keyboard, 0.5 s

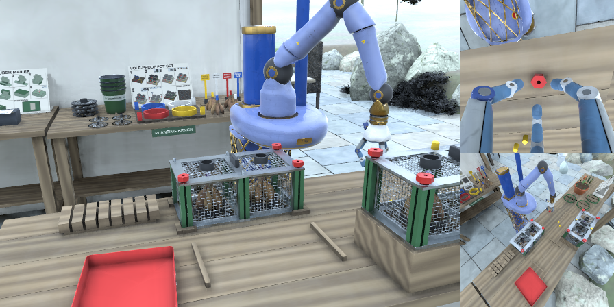R 495 526 1363, -1 100 0, 92 1 -39, 52, tips 0 -34 146, 29 17 147, -29 17 147. Base. Camera 584, -1 33 94, 100 3 0

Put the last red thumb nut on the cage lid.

> d1 f36 w3
